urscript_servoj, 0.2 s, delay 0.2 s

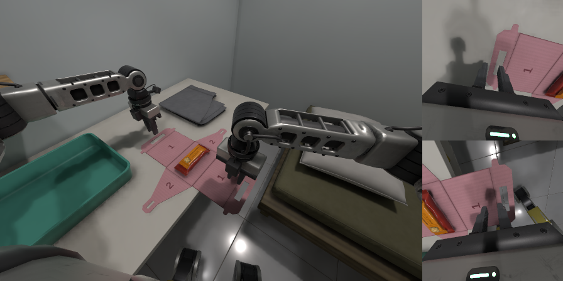R joints 76 19 -86 110 -103 94 -65, 349 -11 49, 1 0 -100, -41 -91 -1, 22. L joints 81 54 -88 81 86 -84 4, 502 335 42, 0 0 -100, -41 -91 0, 23. Torso joints 336. Base. Head 11 46. Camera 119 16 431, 68 14 -72, 20 -98 0
servoj([1.3295, 0.3280, -1.5034, 1.9249, -1.7993, 1.6348, -1.1425]) # right
rq_move(205) # right
servoj([1.4153, 0.9404, -1.5338, 1.4219, 1.4929, -1.4683, 0.0622]) # left
rq_move(203) # left
set_torso([0.336])
set_base([0.000, 0.000, 0.0000])
set_head([0.1988, 0.7994])

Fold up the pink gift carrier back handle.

servoj([1.3059, 0.4727, -1.5178, 2.0743, -1.8142, 1.6247, -1.1345]) # right
